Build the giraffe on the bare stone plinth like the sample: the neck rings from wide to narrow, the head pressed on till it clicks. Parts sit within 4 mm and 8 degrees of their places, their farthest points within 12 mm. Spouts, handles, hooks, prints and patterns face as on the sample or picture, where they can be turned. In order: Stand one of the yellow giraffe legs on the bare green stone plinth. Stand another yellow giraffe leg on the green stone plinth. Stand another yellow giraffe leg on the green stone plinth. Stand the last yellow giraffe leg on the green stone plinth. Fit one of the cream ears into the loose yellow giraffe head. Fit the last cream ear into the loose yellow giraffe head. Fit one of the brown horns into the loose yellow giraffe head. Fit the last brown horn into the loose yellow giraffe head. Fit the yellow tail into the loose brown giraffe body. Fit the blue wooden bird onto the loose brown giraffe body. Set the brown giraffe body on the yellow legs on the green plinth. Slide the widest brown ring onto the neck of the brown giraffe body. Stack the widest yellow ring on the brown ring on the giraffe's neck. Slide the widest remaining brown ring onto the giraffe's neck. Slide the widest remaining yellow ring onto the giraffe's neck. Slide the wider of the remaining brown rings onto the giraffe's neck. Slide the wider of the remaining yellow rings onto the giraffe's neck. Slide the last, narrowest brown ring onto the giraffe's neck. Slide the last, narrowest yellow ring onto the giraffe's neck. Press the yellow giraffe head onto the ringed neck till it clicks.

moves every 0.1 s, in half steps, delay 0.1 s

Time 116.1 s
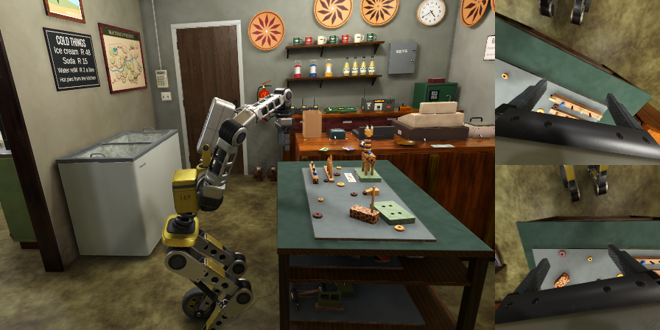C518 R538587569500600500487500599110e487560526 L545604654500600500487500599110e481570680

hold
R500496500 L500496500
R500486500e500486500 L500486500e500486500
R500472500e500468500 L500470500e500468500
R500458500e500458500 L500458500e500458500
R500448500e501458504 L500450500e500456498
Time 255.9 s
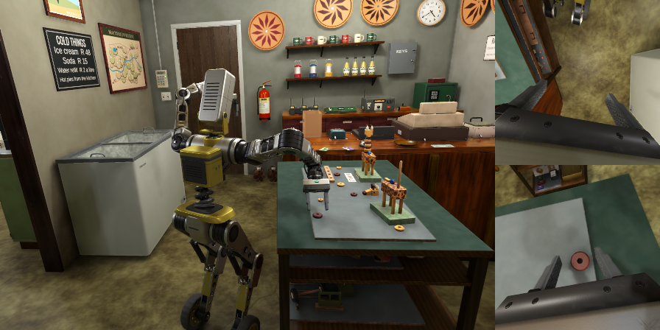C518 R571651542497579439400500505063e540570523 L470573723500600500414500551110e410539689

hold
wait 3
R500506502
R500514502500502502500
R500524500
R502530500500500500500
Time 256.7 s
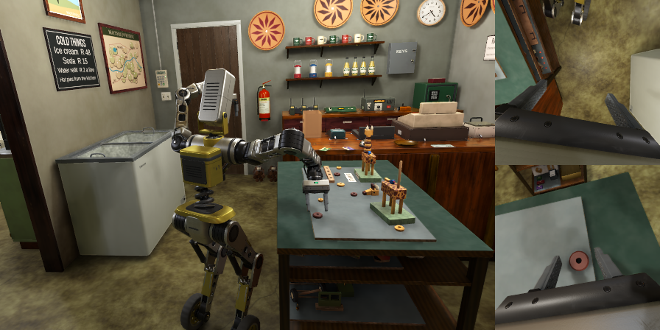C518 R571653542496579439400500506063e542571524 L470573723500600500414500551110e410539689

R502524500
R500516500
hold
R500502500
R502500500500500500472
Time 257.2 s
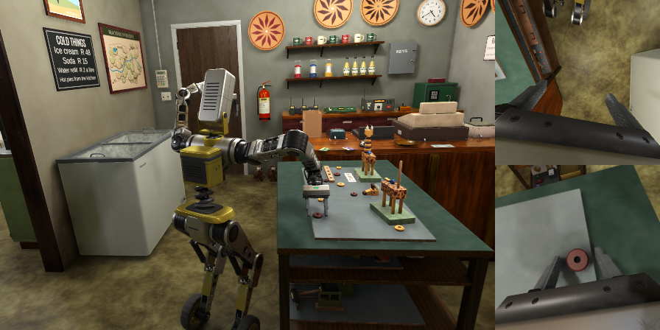C518 R571658542496579439400500506063e545572525 L470573723500600500414500551110e410539689

hold
R500500500
hold
R500498500
R500488500500500500494
R502476500
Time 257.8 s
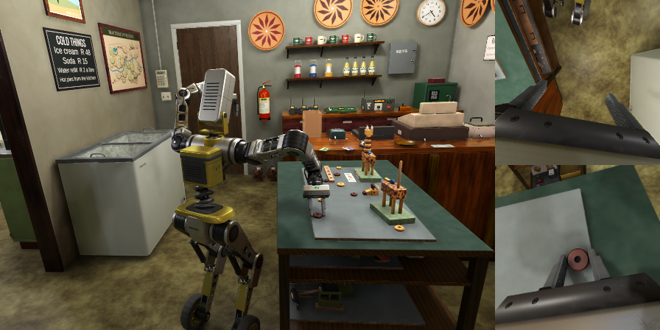C518 R571657542496579439400500506040e544572525 L470573723500600500414500551110e410539689

R512460498500496500500
R527448496500488500500e475490490
R551438493500480500500e477492491
R574430490500472500500
R585426488498468500500
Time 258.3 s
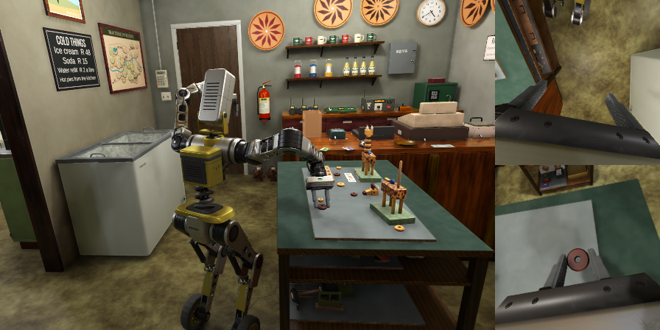C518 R580644541503579439400500495040e538569523 L470573723500600500414500551110e410539689

R587426488498466500500
R587426488500466500500
R585428488500466498500
R585428488498466498500
R586426490498466500500e510502503
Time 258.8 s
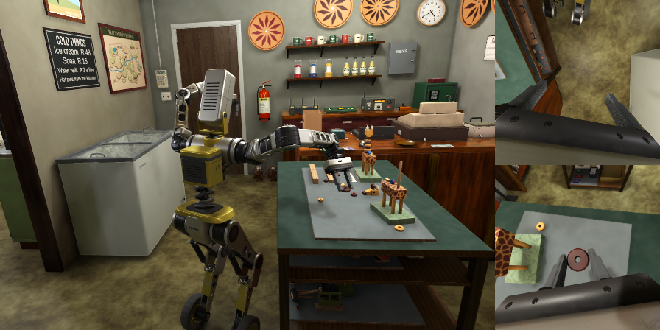C518 R603624538522579443407500464040e538566524 L470573723500600500414500551110e410539689

R586426490500466500500
R586426490500466498500
R584426490498466498500
R582428490498466500500
R578434491500470500500
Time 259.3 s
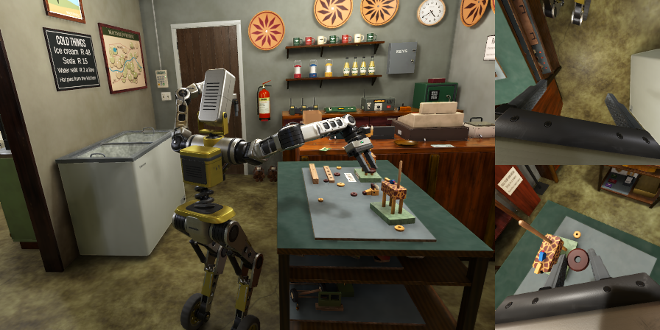C518 R627603535539579452423500437040e544567527 L470573723500600500414500551110e410539689

R568444492500474498500
R545462494498480498500
R525478497498488500500
R512490500
R506496499500498500500
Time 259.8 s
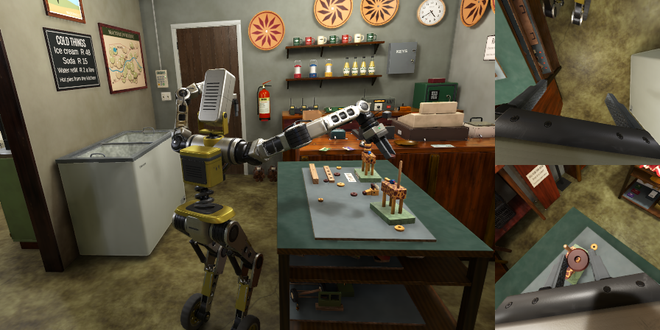C518 R640592534547579460435500424040e549567531 L470573723500600500414500551110e410539689

hold
hold
R500500502
hold
hold
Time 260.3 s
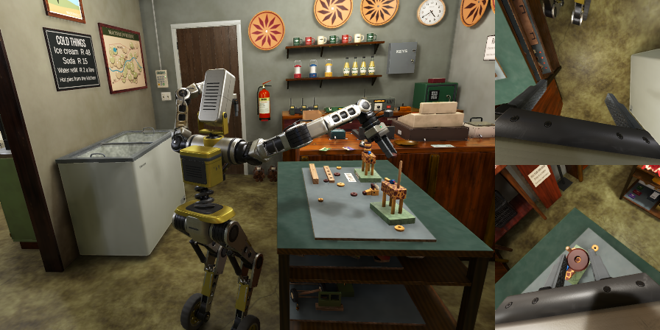C518 R640591534547579460436500423040e549567531 L470573723500600500414500551110e410539689

hold
R510504497
R523506497
R537508497
R543510494
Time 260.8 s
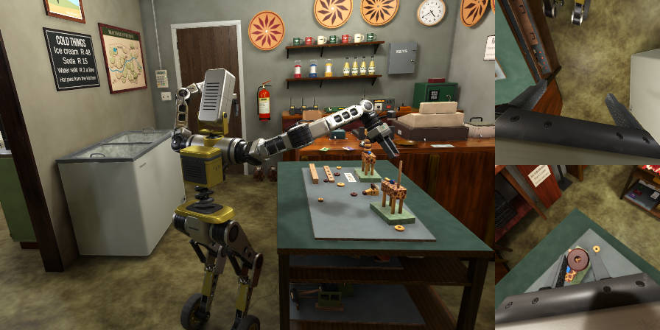C518 R645593533547579461436500423040e553568533 L470573723500600500414500551110e410539689

R535514495
R521516497
R508516499
R502518500
R500530500
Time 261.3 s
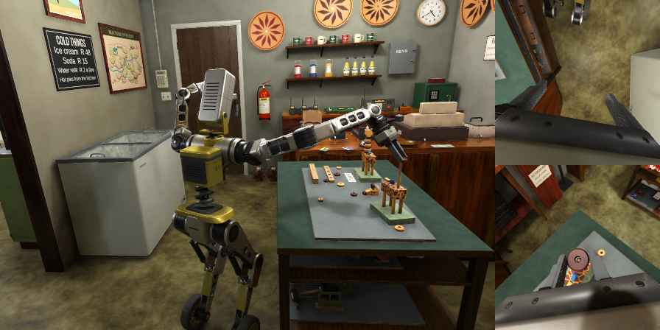C518 R650597533547579460436500423040e557570535 L470573723500600500414500551110e410539689

R500542500
R500554500
R498560500e496520487
R498562500
R500562502
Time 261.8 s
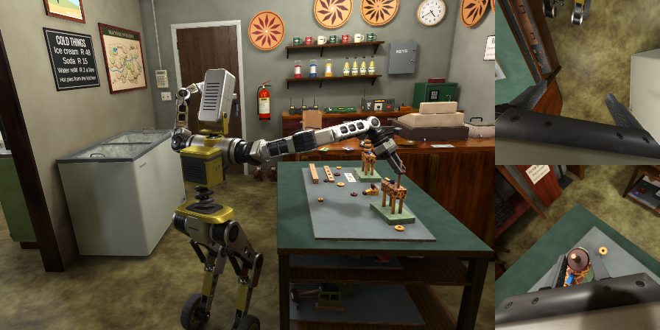C518 R650612532547579460436500423040e556574532 L470573723500600500414500551110e410540689

R500560502
R500554500
R500536500
R500518500
R500508500
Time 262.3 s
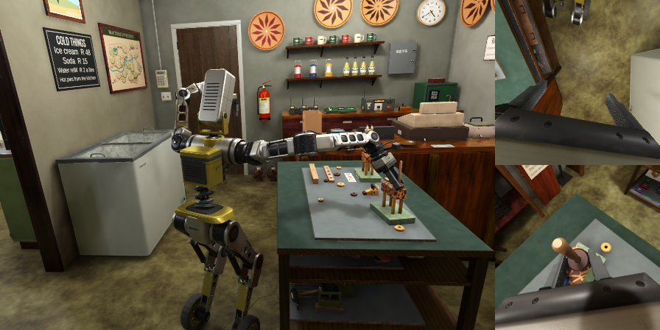C518 R650624533547579460436500423040e556576532 L470573723500600500414500551110e410539688

R500506500
hold
hold
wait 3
R500502500500500500513
hold
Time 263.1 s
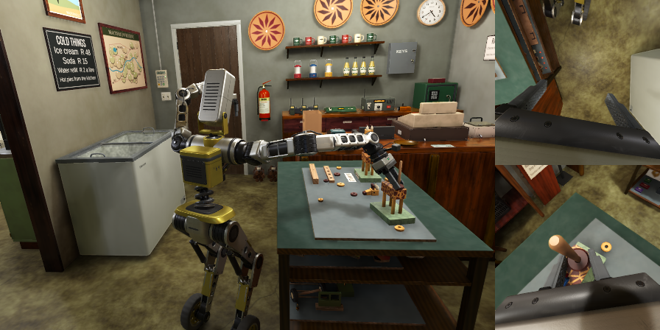C518 R650624533547579461436500423052e556576532 L470573723500600500414500551110e410539688

hold
hold
R498496502
R493486505
R486470510
R479454517
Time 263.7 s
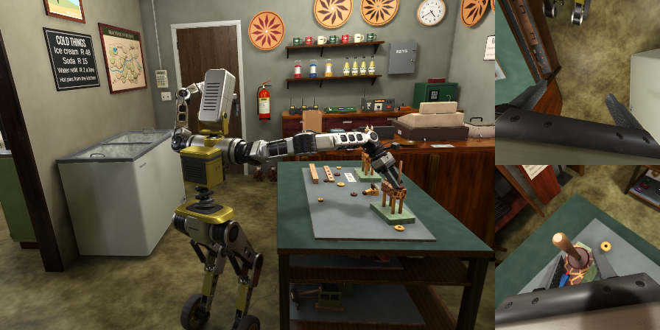C518 R649621534547579460436500423053e555575531 L470573723500600500414500551110e410539688

R480458527
R488480543502498500500
R495504562502496502500
R498520585501494504500
R496528600501492504500e533526521
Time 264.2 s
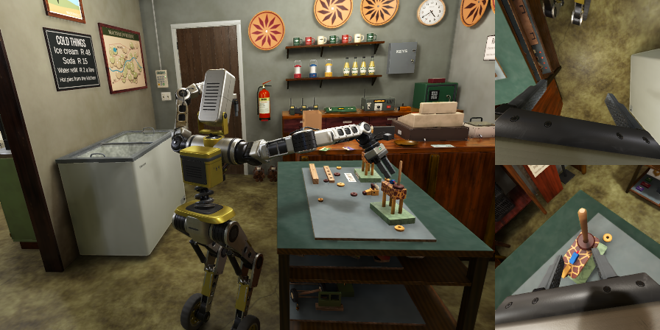C518 R645617548547580463438500422053e557574534 L470573723500600500414500551110e410539688

R493532606502492502500
R489532605504492503500
R483534607503492505500
R477534606503490505503
R473534603502490502500
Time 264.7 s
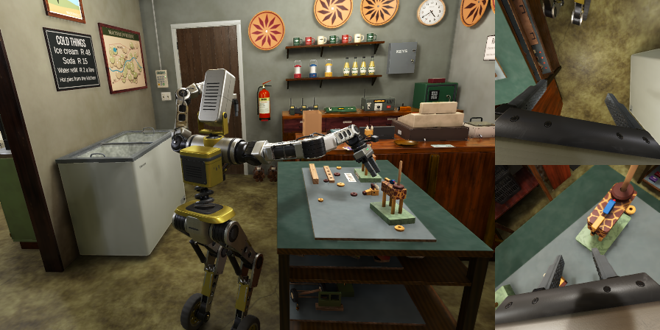C518 R641626578547582468445500417056e567584542 L470573723500600500414500551110e410539688

R467532600502492502500
R463534600503492505500
R459534599503490505500
R454534596503490505500
R454540592501492504500
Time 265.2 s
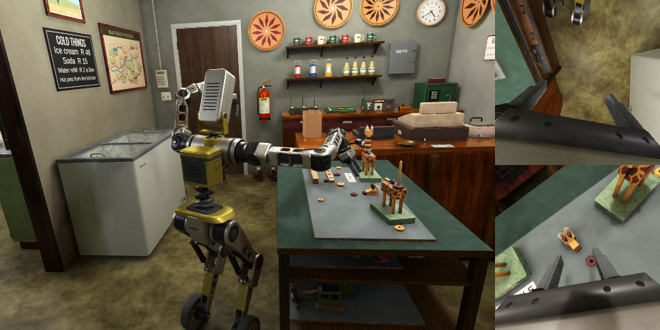C518 R630635605547585475452500412056e575602554 L470573723500600500414500551110e410539688

R459550591501492504500
R468556584501492504500
R475556573502492502500e507538551
R482546556502494502503e503526537
R489530535502496502500e501520524
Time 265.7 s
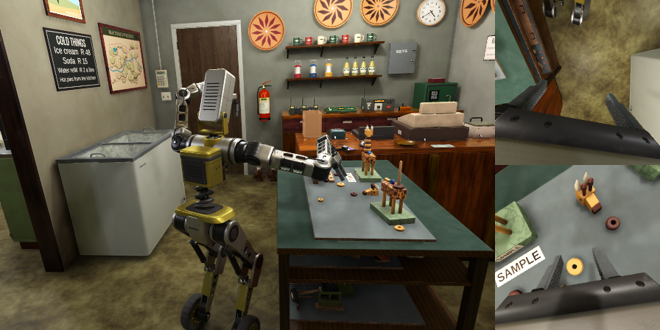C518 R622649626546586479458500409059e578615570 L470573723500600500414500551110e410539688

R495518518
R499508508
R500502502
hold
hold
hold
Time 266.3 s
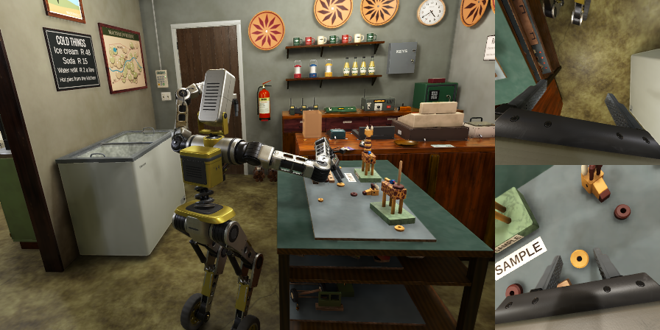C518 R621651629545587479459500409059e578617571 L470573723500600500414500551110e410539688

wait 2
R500508500
R500516500
R500524500
R498528500
R498526500
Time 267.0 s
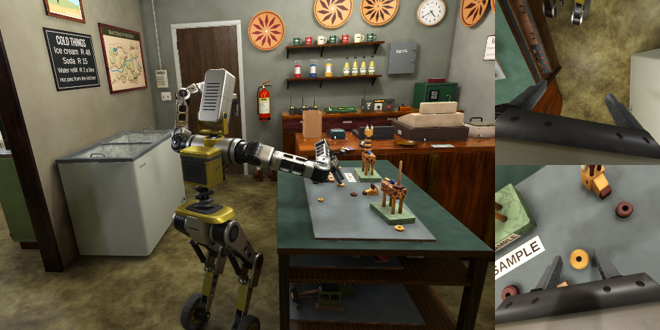C518 R621655629545587479459500409059e578618571 L470573723500600500414500551110e410539688

R500516500
R500508500
hold
hold
R500500500500498500473
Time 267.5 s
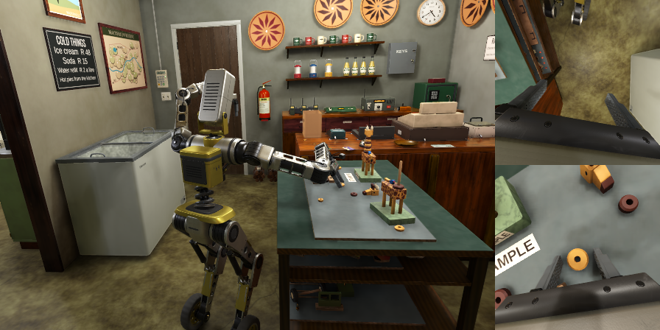C518 R621658628546587479459500409059e577619571 L470573723500600500414500551110e410539688

hold
hold
hold
hold
R500490500
R500476498
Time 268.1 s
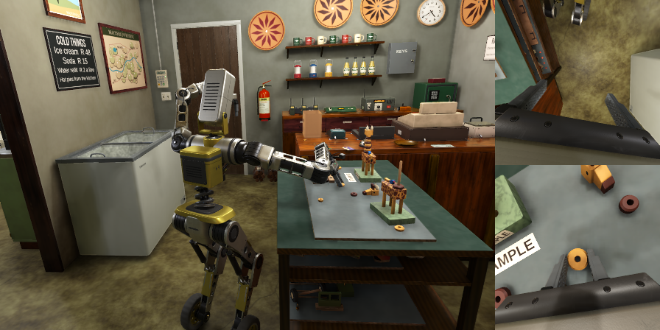C518 R621658629546587480460500409036e578618570 L470573723500600500414500551110e410539688

R504462488
R508454475
R513448451
R518446428
R522444416500498500500
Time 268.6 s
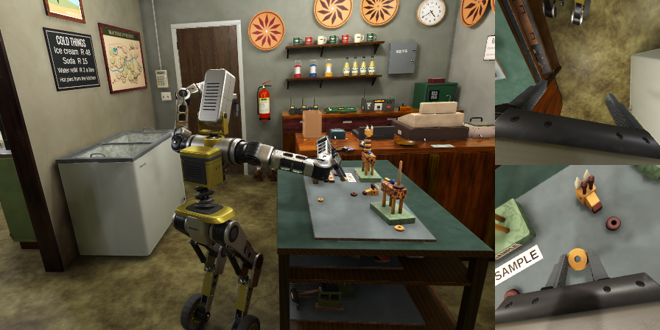C518 R624645618546586480460500409036e577609561 L470573723500600500414500551110e410539689

R523442412
R523440412500498500500
R523440412
R523442412500498502500
R523442412
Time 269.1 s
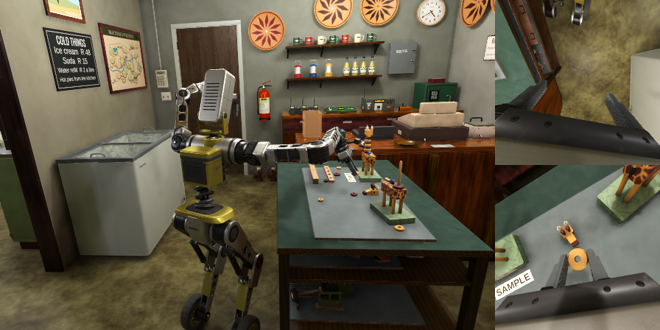C518 R630629594546587481462500408036e568584543 L470573723500600500414500551110e410539689

R523440412500498500500
R523440410
R523442410500498500500
R525442413
R525442413500498500500
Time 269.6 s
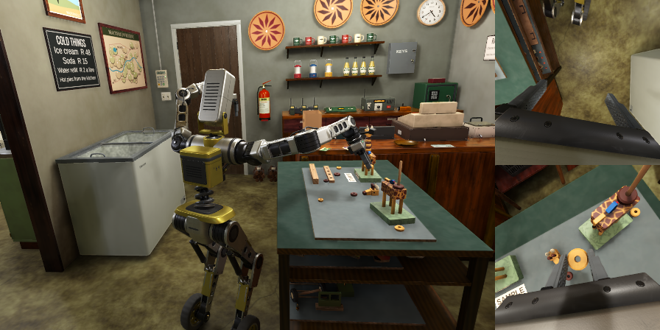C518 R637613570546587482463500407036e556573534 L470573723500600500414500551110e410539689

R523442412
R523442412498498498500
R522442414
R520446420498498500500
R518456434
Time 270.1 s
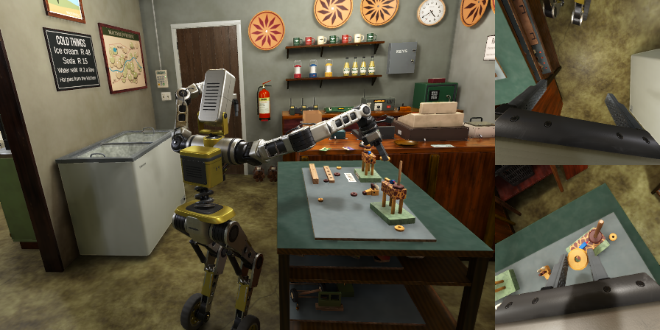C518 R643597546547587483465500406036e552570532 L470573723500600500414500551110e410539689

R512470455500498500500
R508484475
R504492486
R503496494
hold
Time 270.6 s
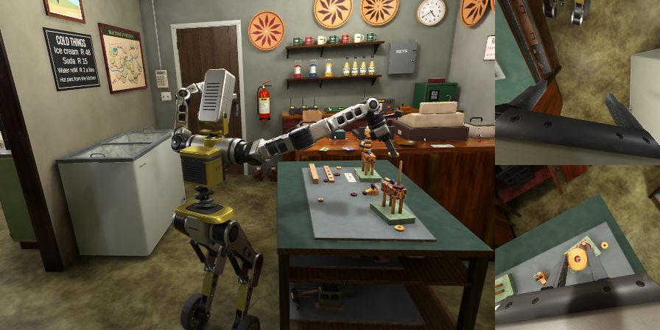C518 R645592539547587483466500406036e553569533 L470573723500600500414500551110e410539688

hold
hold
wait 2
R505502491
R513506482
R522512475
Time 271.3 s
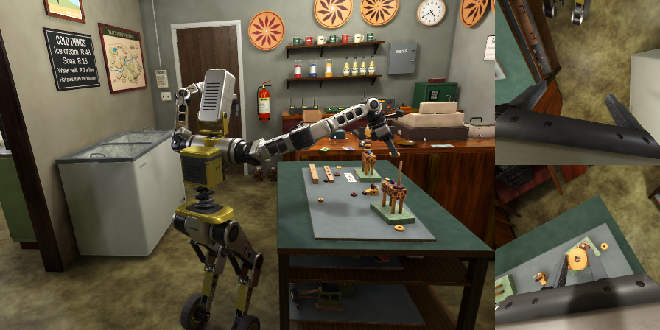C518 R646593537547587483466500406036e554570533 L470573723500600500414500551110e410539688

R526514471
R519516481
R507516493e505514497
R500518498
R500526500
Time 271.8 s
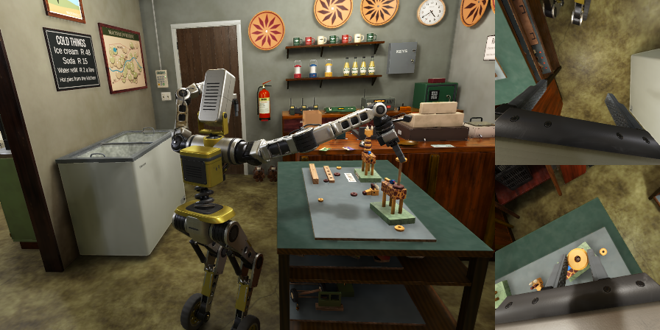C518 R650597533547587483466500406036e556573534 L470573723500600500414500551110e410539689

R500540500
R500554500
R498562500
R498564500
R500562502
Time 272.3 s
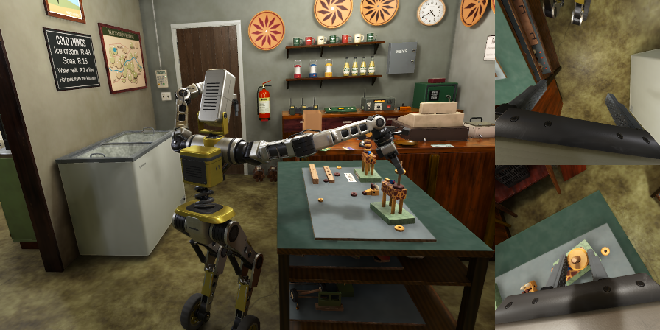C518 R650612533547587483466500406036e554577530 L470573723500600500414500551110e410539689

R500556502
R500538500
R500520500
R500508500
R500504500
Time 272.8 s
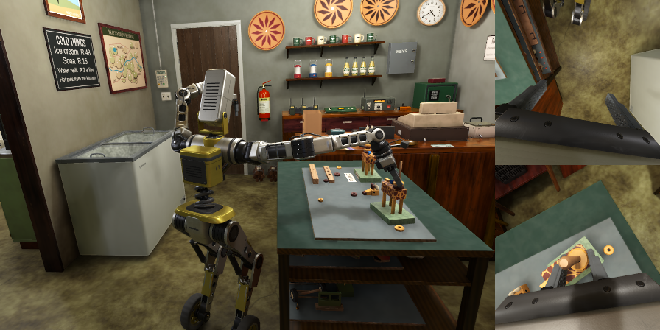C518 R650621533547587483466500406036e553579529 L470573723500600500414500551110e410539689

R500502500
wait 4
R500502500500500500515
hold
hold
hold
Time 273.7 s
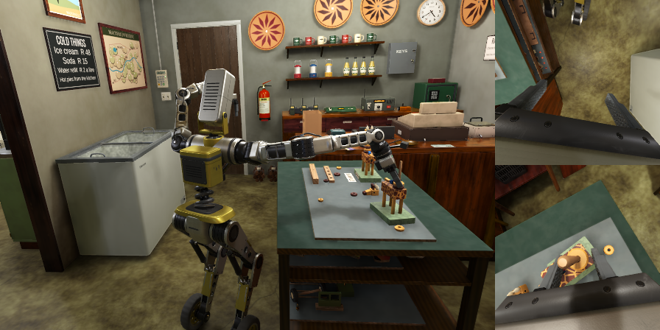C518 R650621533547587483466500406051e553579529 L470573723500600500414500551110e410539689

R498494502
R492486503
R485472504
R479458507
R475460517e487492492
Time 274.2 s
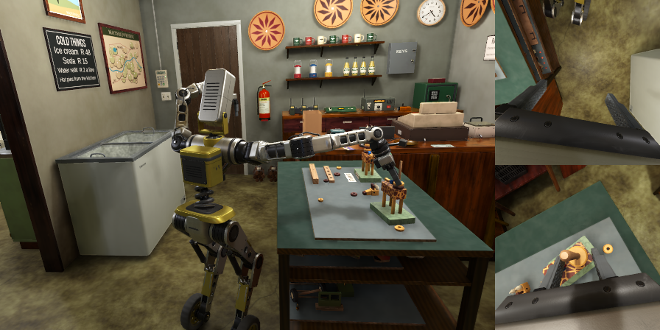C518 R648617534547587483466500406051e551576528 L470573723500600500414500551110e410539689

R480474527
R485496548500498500500
R488514571500496500500
R489524587500494500500
R490530596500494500500
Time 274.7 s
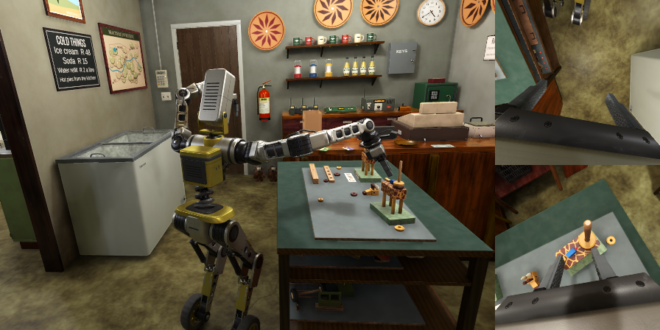C518 R643614547548586484468500405051e551575528 L470573723500600500414500551110e410539689

R490530600500494500500
R487530601502494500500
R487530601502494500500
R488530599500494502500
R488532599500494502500e544536535
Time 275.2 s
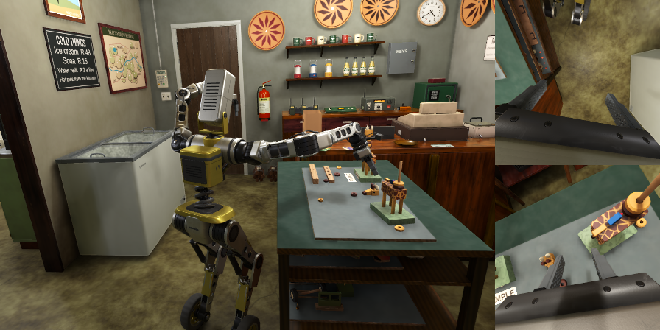C518 R639623574548587487473500404051e560579535 L470573723500600500414500551110e410539689

R487532601500494500500e547550539
R489530602500494500500
R490528600500494500500
R488530599500494500500
R487530601502494500500
